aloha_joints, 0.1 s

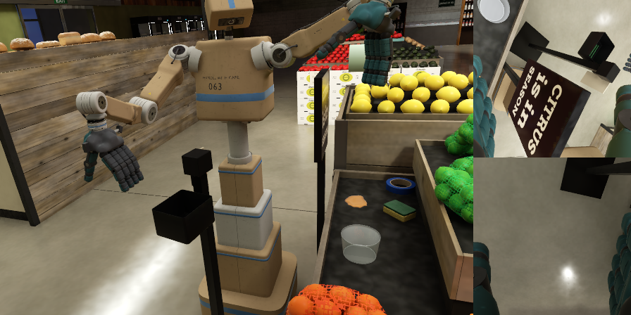R joints 56 16 60 18 -114 -81, 662 -241 238, 0 0 -100, 0 100 0, 156, tips 0 -96 181, 43 93 184, 14 93 184, -14 93 184, -43 93 184. L joints 7 116 77 -40 89 -68, 438 538 562, 28 -40 -87, 41 -77 48, 156, tips 0 97 180, 43 -93 183, 14 -93 183, -14 -93 183, -43 -93 183. Torso joints 688. Camera 1535 582 706, -87 -34 -36, -33 94 -8
[0.125, 2.019, 1.348, -0.700, 1.546, -1.190, 1.00, 0.000, 0.097, 0.180, 0.043, -0.093, 0.183, 0.014, -0.093, 0.183, -0.014, -0.093, 0.183, -0.043, -0.093, 0.183, 0.971, 0.273, 1.049, 0.312, -1.990, -1.417, 1.00, 0.000, -0.096, 0.181, 0.043, 0.093, 0.184, 0.014, 0.093, 0.184, -0.014, 0.093, 0.184, -0.043, 0.093, 0.184, 0.688]

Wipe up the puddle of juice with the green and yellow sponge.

[0.108, 1.897, 1.271, -0.651, 1.476, -1.062, 1.00, 0.000, 0.097, 0.180, 0.043, -0.093, 0.183, 0.014, -0.093, 0.183, -0.014, -0.093, 0.183, -0.043, -0.093, 0.183, 0.970, 0.274, 1.050, 0.312, -1.990, -1.417, 1.00, 0.000, -0.096, 0.181, 0.043, 0.093, 0.184, 0.014, 0.093, 0.184, -0.014, 0.093, 0.184, -0.043, 0.093, 0.184, 0.688]
